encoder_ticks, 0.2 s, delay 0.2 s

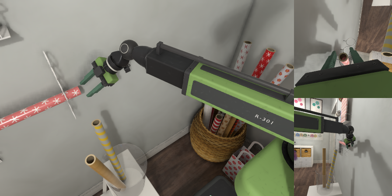R joints -20 126 39 -57 88, 740 399 1136, 33 68 -65, -89 0 -45, 50. Torso joints 803. Camera 107 512 1719, 56 -37 -74, -56 -83 -2
1817,126,2489,1401,3047,50,803

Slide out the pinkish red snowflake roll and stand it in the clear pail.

1771,148,2465,1434,3087,50,803
